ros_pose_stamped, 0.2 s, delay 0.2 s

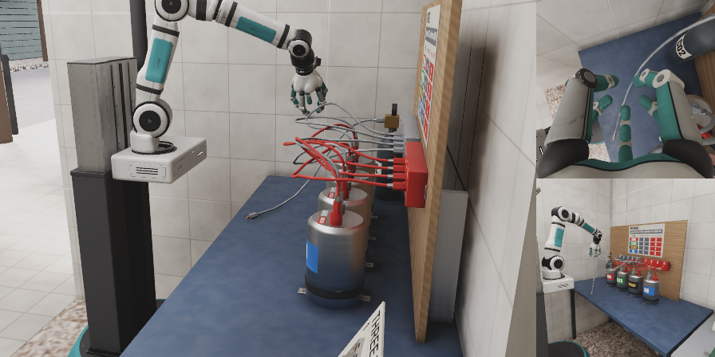R 533 269 346, 9 50 -86, 35 -82 -45, 45, tips 0 -31 147, 29 -9 146, 18 25 146, -18 25 146, -29 -10 146. Base. Camera 792 -1510 635, -22 93 -29, 97 23 0
pose: {position: {x: 0.5328, y: 0.2693, z: 0.3459}, orientation: {x: -0.951, y: -0.160, z: -0.089, w: 0.250}}
gripper: {position: 0.0451}
thumb: {thumb_x: 0.0000, thumb_y: -0.0305, thumb_z: 0.1466}
index: {index_x: 0.0294, index_y: -0.0093, index_z: 0.1464}
middle: {middle_x: 0.0180, middle_y: 0.0245, middle_z: 0.1465}
ring: {ring_x: -0.0184, ring_y: 0.0246, ring_z: 0.1463}
little: {little_x: -0.0290, little_y: -0.0095, little_z: 0.1464}
base: {forward: 0.0000, left: 0.0000, turn_left: 0.000}

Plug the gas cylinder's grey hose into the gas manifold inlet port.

pose: {position: {x: 0.4477, y: 0.2565, z: 0.3406}, orientation: {x: -0.900, y: -0.387, z: -0.101, w: 0.177}}
gripper: {position: 0.0452}
thumb: {thumb_x: 0.0000, thumb_y: -0.0309, thumb_z: 0.1463}
index: {index_x: 0.0291, index_y: -0.0091, index_z: 0.1463}
middle: {middle_x: 0.0181, middle_y: 0.0246, middle_z: 0.1464}
ring: {ring_x: -0.0185, ring_y: 0.0245, ring_z: 0.1464}
little: {little_x: -0.0297, little_y: -0.0098, little_z: 0.1463}
base: {forward: 0.0001, left: 0.0000, turn_left: 0.000}
